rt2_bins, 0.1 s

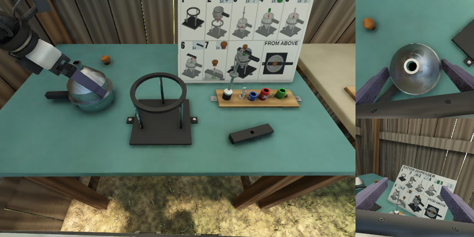R 366 -329 332, 86 51 -7, 51 -86 2, 128. L 524 289 71, 34 -22 -91, -54 -84 0, 128. Base. Camera 145 2 397, 61 2 -79, 3 -100 0

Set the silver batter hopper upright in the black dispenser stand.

0 128 128 128 128 128 128 0 128 129 127 128 128 128 0 128 128 128
